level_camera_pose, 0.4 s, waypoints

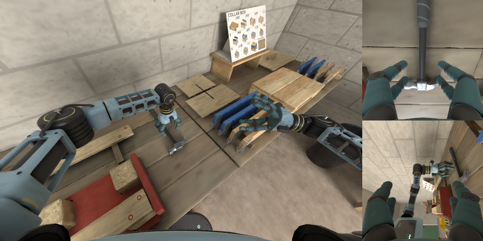R 252 361 327, -97 0 26, 0 100 0, 112, tips 19 -66 131, 19 66 131, -19 66 131, -19 -66 131. L -63 545 397, 0 100 0, 82 0 57, 58, tips 19 37 131, 19 -37 131, -19 -37 131, -19 37 131. Base. Head 0 50. Camera 592, 0 77 64, 100 0 0
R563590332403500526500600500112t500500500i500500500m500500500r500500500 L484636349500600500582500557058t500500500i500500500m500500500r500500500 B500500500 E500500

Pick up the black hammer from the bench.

R563590332403501526500600499112t500501500 L485645347500600500582500557044t500493499i500507500m500507500r500493499
